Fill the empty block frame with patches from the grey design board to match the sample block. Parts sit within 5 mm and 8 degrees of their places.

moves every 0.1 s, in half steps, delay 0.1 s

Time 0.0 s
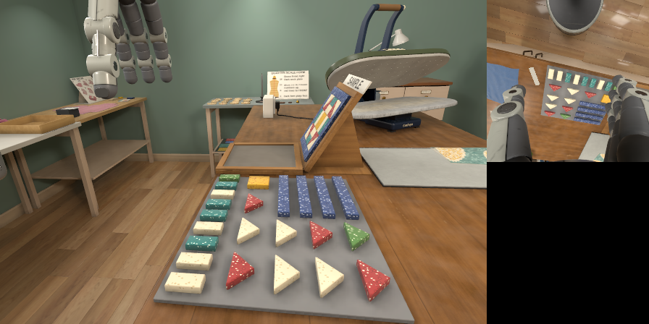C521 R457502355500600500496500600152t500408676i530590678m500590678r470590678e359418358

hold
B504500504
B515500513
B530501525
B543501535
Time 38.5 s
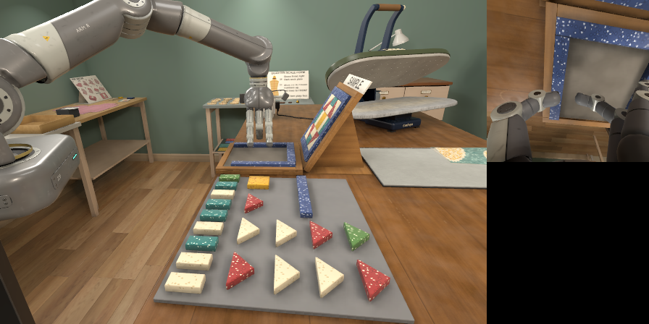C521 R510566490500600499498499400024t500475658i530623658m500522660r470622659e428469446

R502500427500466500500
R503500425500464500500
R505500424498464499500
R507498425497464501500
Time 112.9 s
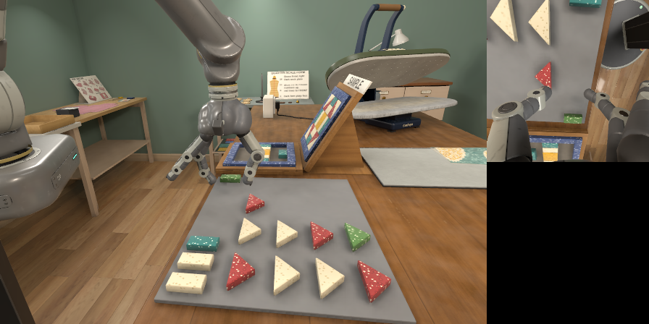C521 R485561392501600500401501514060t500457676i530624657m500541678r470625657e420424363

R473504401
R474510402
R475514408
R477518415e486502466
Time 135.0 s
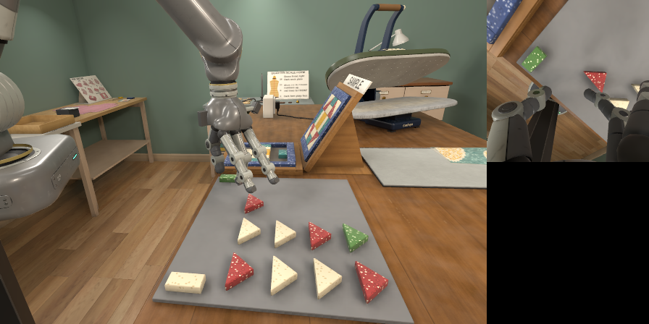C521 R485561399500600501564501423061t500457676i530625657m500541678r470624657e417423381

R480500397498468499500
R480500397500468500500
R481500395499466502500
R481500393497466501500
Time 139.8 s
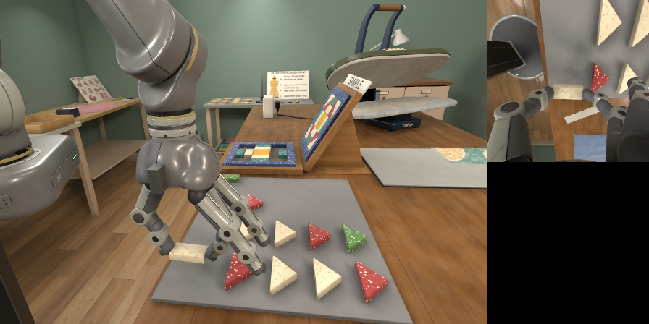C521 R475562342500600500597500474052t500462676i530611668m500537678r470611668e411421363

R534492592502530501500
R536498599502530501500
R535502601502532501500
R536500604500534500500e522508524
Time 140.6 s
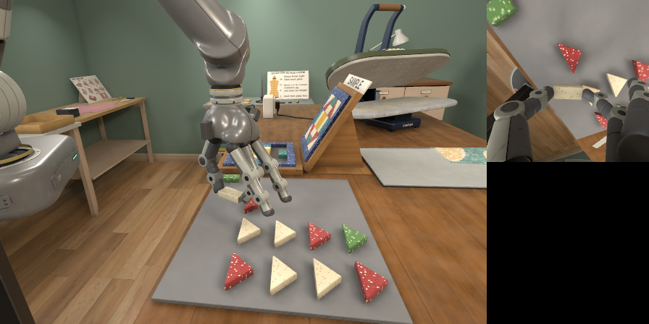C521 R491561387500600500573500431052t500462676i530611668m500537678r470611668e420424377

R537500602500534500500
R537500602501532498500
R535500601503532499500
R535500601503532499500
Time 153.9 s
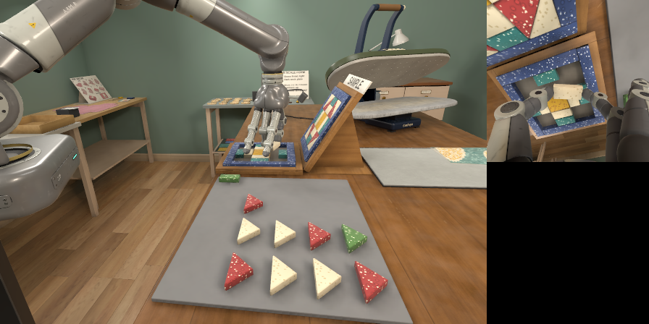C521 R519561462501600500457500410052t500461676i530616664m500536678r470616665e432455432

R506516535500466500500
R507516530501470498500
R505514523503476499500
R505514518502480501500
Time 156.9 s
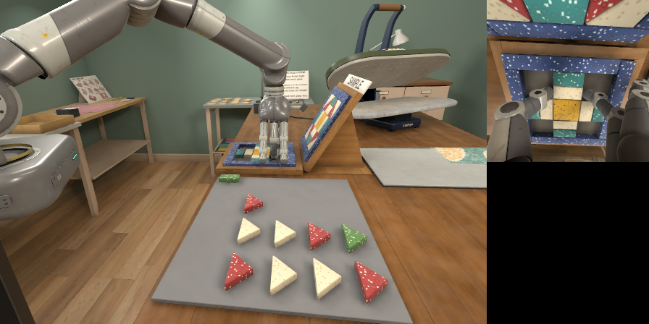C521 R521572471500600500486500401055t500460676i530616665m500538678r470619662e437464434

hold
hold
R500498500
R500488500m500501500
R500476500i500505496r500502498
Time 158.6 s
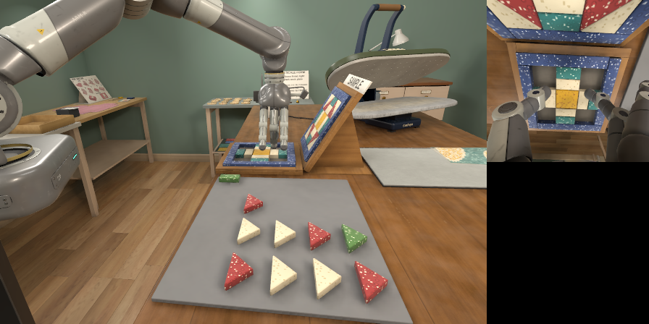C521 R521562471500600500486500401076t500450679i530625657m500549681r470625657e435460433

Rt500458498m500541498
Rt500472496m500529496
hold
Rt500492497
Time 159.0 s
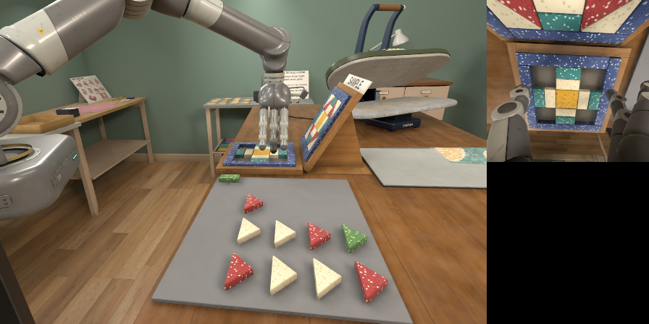C521 R521562471500600500486500401152t500413678i530625656m500588679r470625657e435460433

Rt500495498
Rt500501499m500496500
R500500494t500511499m500488499
R498500487
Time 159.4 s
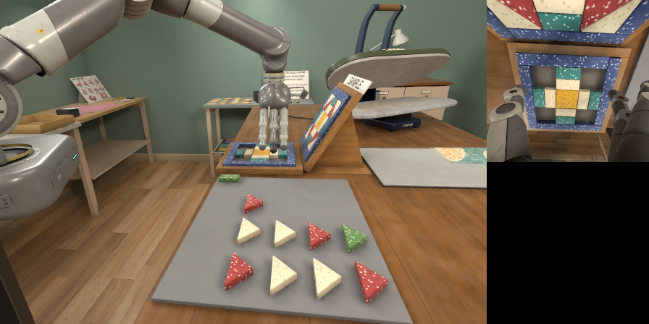C521 R521562471500600500486500401148t500413677i530625656m500584679r470625657e435460433

R498502472t500510499m500490499
R497504455t500508500m500489500
R497504436499502502500t500508500m500488500
R496504425499504502500t500507500m500488500
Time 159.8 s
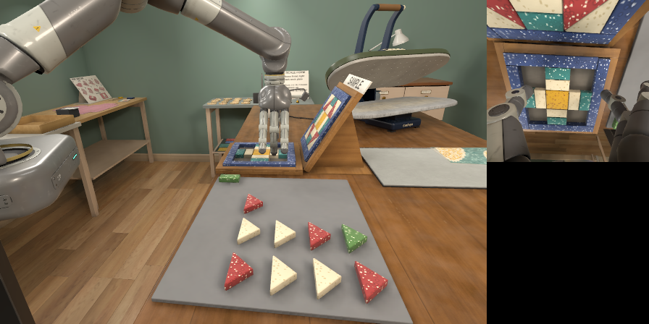C521 R520563461500600500485500401122t500424676i530625656m500570678r470625657e435455429

R497502417500510500500t500507500m500488500
R498500413500518500500t500507499m500488500
R497500411498524499500t500507499m500488500
R499502411497528501500t500508500m500488500
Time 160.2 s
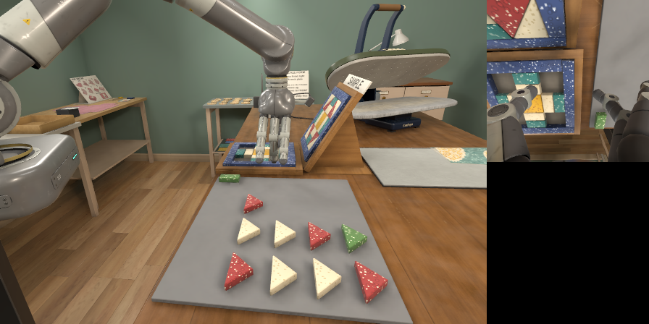C521 R520563442500600500473500404100t500432676i530625656m500555678r470625657e434449423

R498500413499532502500t500509500m500488495
R501500412500532500500t500510500m500488490
R501498412498532499500t500510500m500487483
R501500412497534501500t500510500m500489487
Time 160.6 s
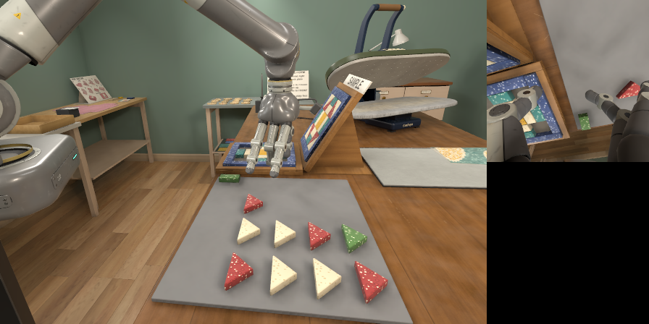C521 R519563423500600500451500413073t500442676i530625656m500538668r470625657e434445418

R502500413499534502500t500509499m500491492
R502500413500534500500t500511493m500497498
R503500411498534499500t500512488m500497500
R504500413497534501500t500512484m500498500
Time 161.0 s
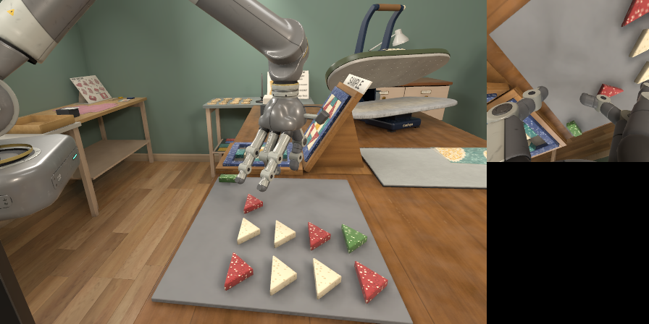C521 R520563403500600500429500429052t500456670i530625656m500531660r470625657e436443413

R505500411499532502500t500512488
R505500411500532500500t500508495i500499501
R505500411500534500500t500496505i500497503m500498499r500497503
R506500414497534501500t500494505i500499500m500499500r500500501
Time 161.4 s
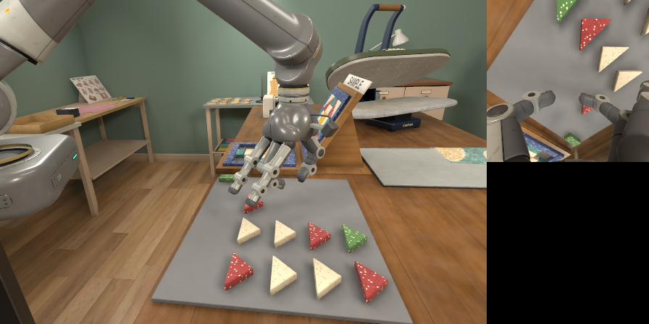C521 R521563383499600500413499450040t500466660i530624657m500529660r470625657e440444408

R508500414497534501500t500500498
R509500413500534500500t500504495i500501499m500501500
R507500410500532500500t500505496
R509500411500532500500t500503498
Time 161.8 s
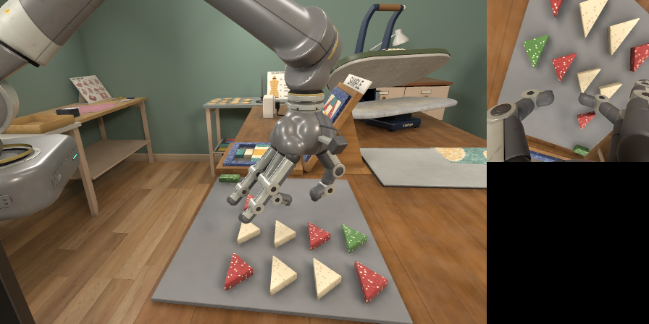C521 R523563364499600500404499474040t500466659i530621660m500529660r470624658e446447402

R511506413500534500500m500499500
R510514415498532499500t500503499i500503497m500499500r500501499
R509522419498530499500t500502500i500503497m500499500
R509526425500530500500m500501500
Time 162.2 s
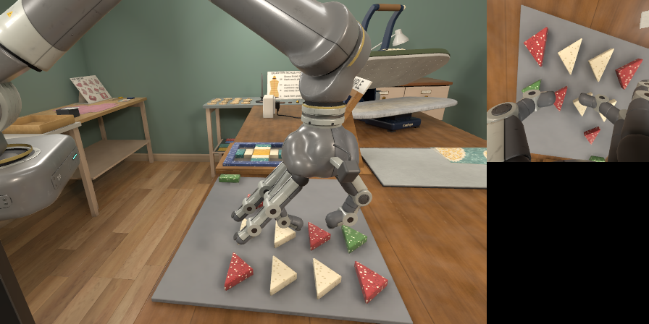C521 R525566345498600500400498499037t500468658i530622659m500528660r470623658e453453396

R509526440500524500500m500501500r500502498e528526465
R506522454500518500500e521520473
R503514470498512499500
R503508484
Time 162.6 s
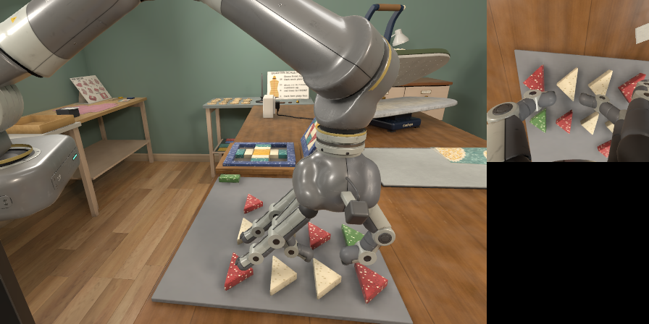C521 R526571334498600500401498514038t500468658i530622659m500529660r470623659e459458390

R502504494501502498500
hold
hold
hold
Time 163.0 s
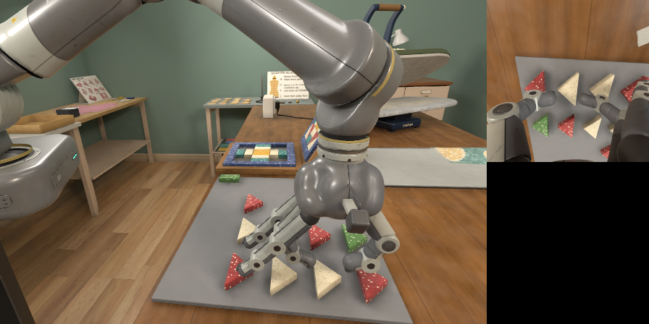C521 R526571333499600501401498515038t500468658i530622659m500529660r470623659e459458389

R500500500
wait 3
R498506499
R499512497
R501518498
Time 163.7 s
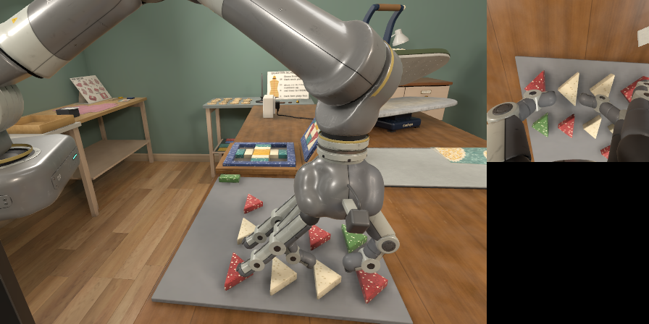C521 R526572333499600501401498514038t500468658i530622659m500529660r470623659e459459389

R500518500
R499512502
R499506502
R500502500
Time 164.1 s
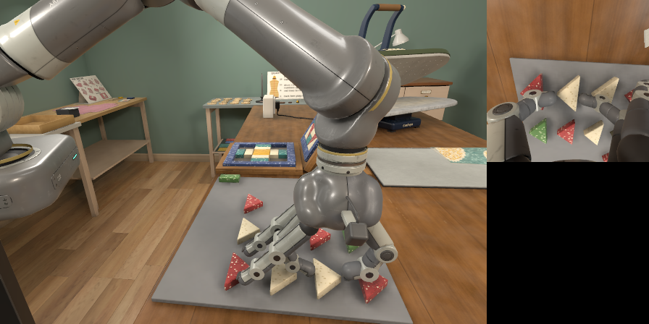C521 R526575333498600501401498514038t500468658i530622659m500529660r470623659e460460389

hold
hold
Rt500505500i500503497m500495500r500502498
hold
Rt500505500m500495500
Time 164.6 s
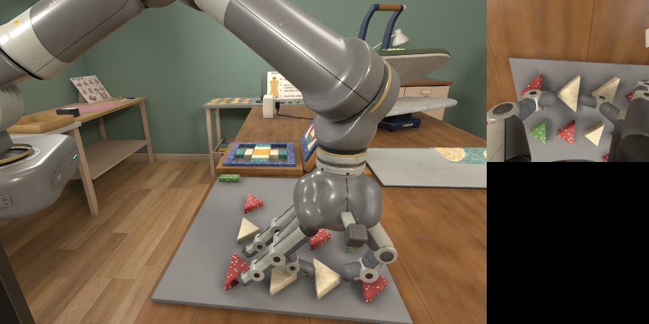C521 R526576333499600501401498514034t500470658i530622660m500527660r470623659e460460389

Rt500503500i500503497m500495500
Rt500500499i500502498m500497499r500502498
Rt500501498i500499501m500496497r500498501
R500500500i500497503m500496497r500496503
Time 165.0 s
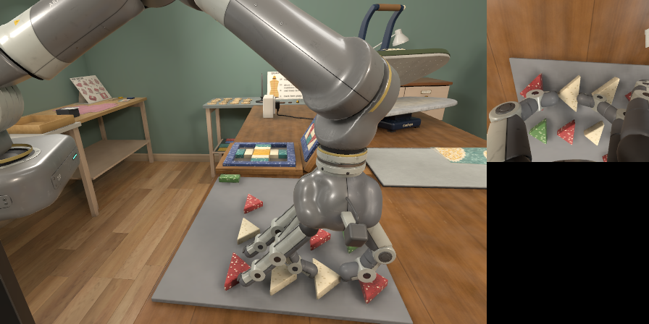C521 R526576333499600501401498514031t500471658i530620661m500525660r470621661e460460389

R500498500t500503498i500496503m500495498r500496504
R500492500i500496503r500498501
R500484500i500496503
R499474504t500503499i500495504r500497502
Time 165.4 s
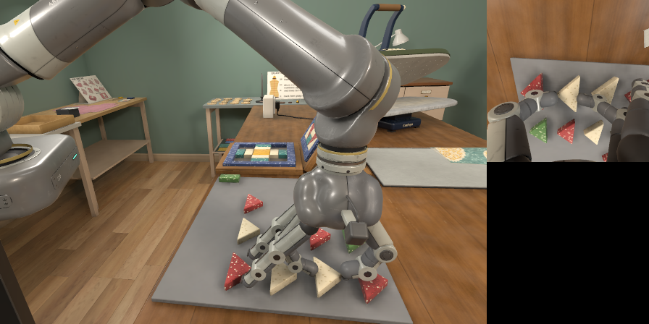C521 R526574333499600501401499514031t500471658i530616665m500525660r470614665e460459389

R498466508500498500500r500493504
R496462520499492502500
R493462536499484502500i500501499r500494503
R489470553500476500500
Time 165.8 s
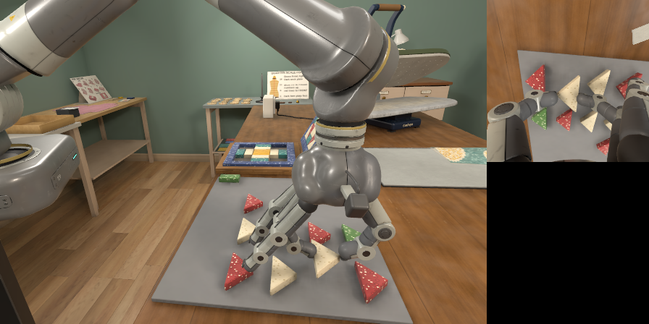C521 R525566338498600500400498508031t500471658i530612668m500525660r470607670e456454392

R487482569500470500500
R483492581500466500500
R483498587500464500500
R482500589499462502500
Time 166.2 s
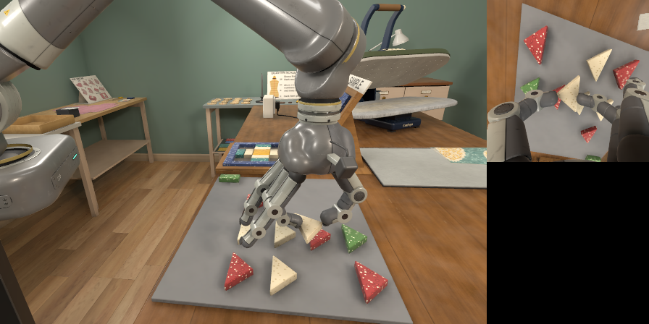C521 R522564355499600500402499483031t500471658i530610669m500525660r470606670e448448399

R482500589499462502500
R482500589500462500500
R482500589500464500500
R482500589500464500500
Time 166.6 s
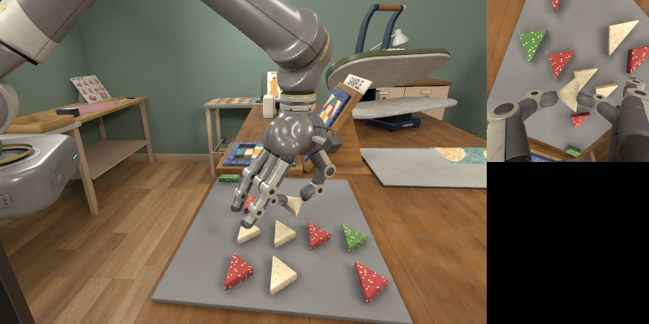C521 R518564374499600499411498455031t500471658i530610669m500525660r470606670e440443406

R482500589502462501500
R482500589501462503500
R483498587499462502500
R482500589500462500500
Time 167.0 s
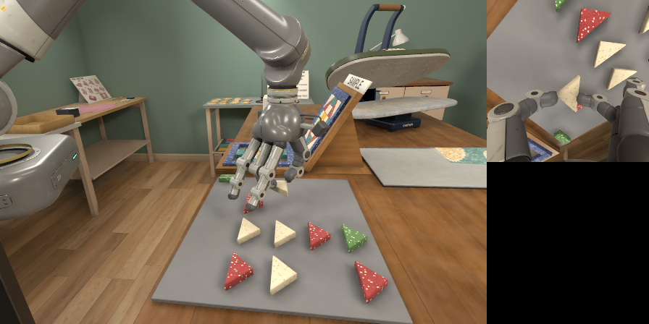C521 R514563394499600498428498431031t500471658i530610669m500525660r470606670e434441411

R480500590502462501500
R482500589502464501500
R485500588500464500500
R482500589500462500500
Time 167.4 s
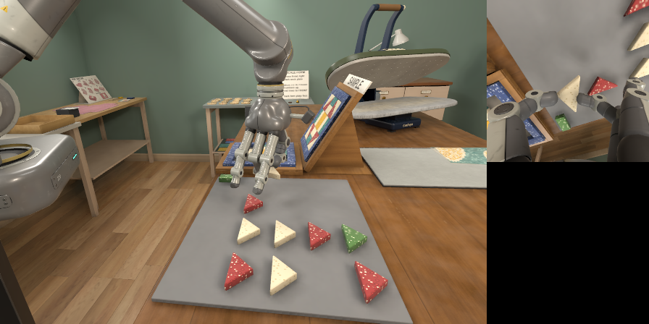C521 R511564414499600498451498413031t500471658i530610669m500525660r470606670e429440415

R481498588500462500500
R483498587503462499500
R482500589503462499500
R482500589500464500500
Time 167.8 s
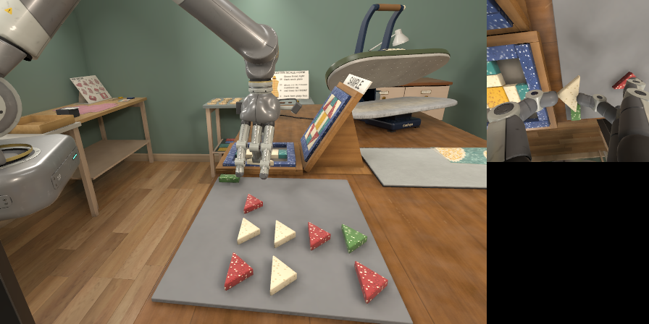C521 R507563434500600499479499402031t500471658i530610669m500525660r470606670e425440419

R482500589500464500500
R482500589500462500500
R483500587502462501500
R482500589502462501500
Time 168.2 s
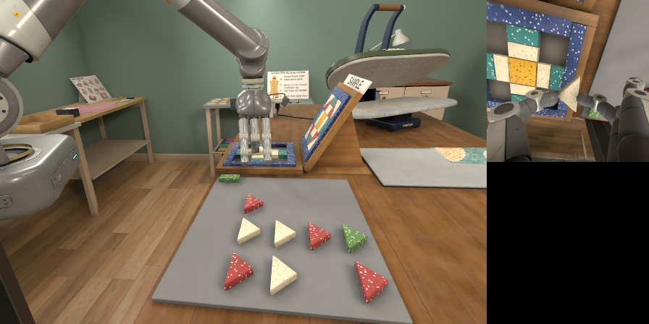C521 R503563454500600498507498400031t500471658i530610669m500525660r470606670e424443425

R482500589500462500500
R482502589501462498500
R482508589503462499500
R482512584502464501500
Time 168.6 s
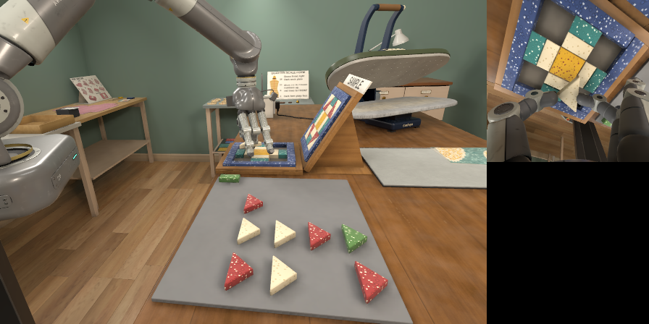C521 R499564474501600499536498407031t500471658i530610669m500525660r470606670e424447431

R484516579500466500500
R487516569500472500500
R489516555503478499500
R492512537503484499500
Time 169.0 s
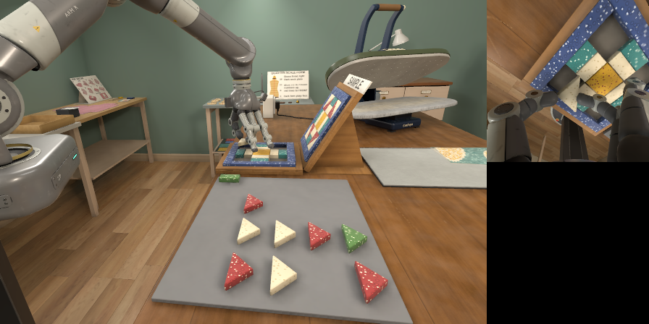C521 R496568489502600499556498417031t500471658i530610669m500525660r470606670e425454436

R495508522502490501500
R499504510
R501502503500498500500
hold
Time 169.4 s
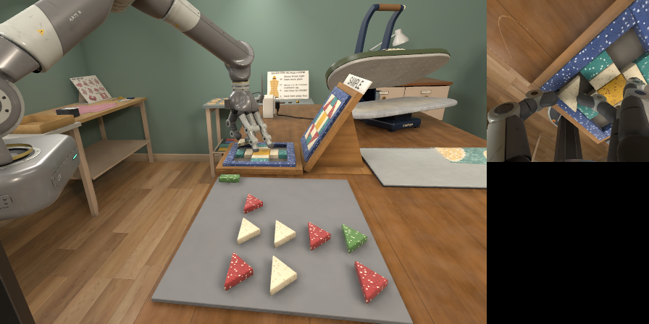C521 R495569492501600499560498420031t500471658i530610669m500525660r470606670e425456438

hold
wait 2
R500502500
R500504500500502500500t500502500i500505496m500497499r500503499
R500508500i500507495r500505498
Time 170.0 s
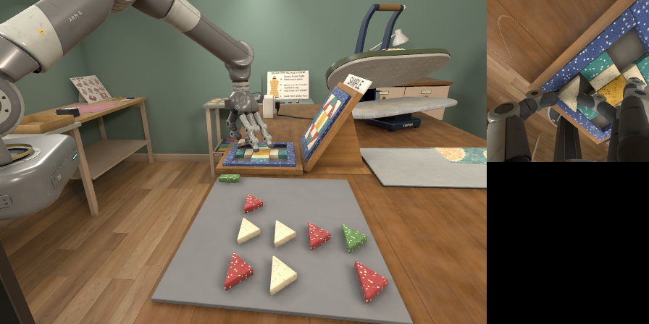C521 R495570492501600499560498420031t500471658i530610669m500525660r470607670e425456438

R500512500i500508494r500506497
R500514500r500505497
R500512500i500505496m500498499r500504497
R500508500t500501499i500504497r500504497
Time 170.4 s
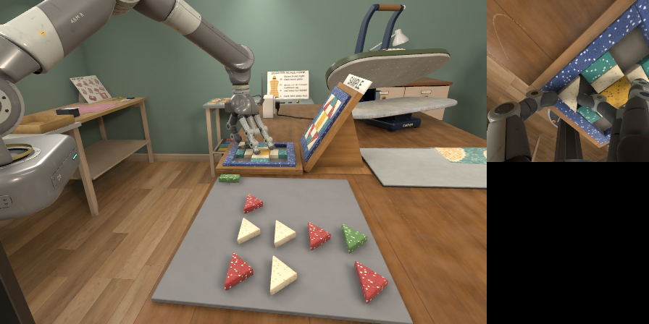C521 R495572492501600499560498420031t500471658i530617664m500525660r470614666e426457439

Rr500504497
Ri500503498
Rr500502498
hold
Ri500501499r500502498
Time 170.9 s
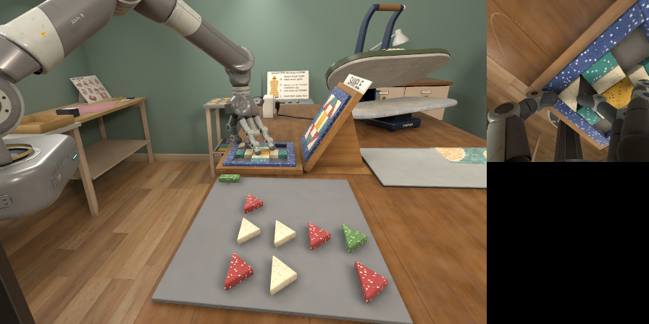C521 R495573492501600499560498420031t500471658i530620662m500525660r470617663e426458439

Rm500499500r500501499
Rt500501500i500501499r500500501
Rt500499500i500501499m500501500r500499501
Rt500497500m500502500
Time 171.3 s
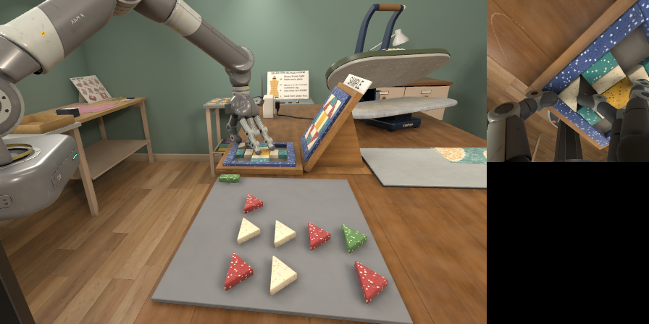C521 R495573492501600499560498420031t500471658i530618663m500525660r470618662e426458439

Rm500503500
Rt500498500i500505496m500503500r500503498
hold
Rr500503497
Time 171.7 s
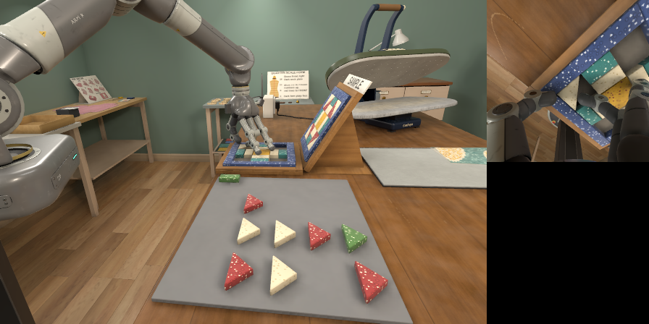C521 R495573492501600499560498420036t500469658i530620661m500528660r470620661e426458439

Ri500504497r500503498
R500490500i500503497r500504496
R499478497r500505496
R500468494500498500500i500502498
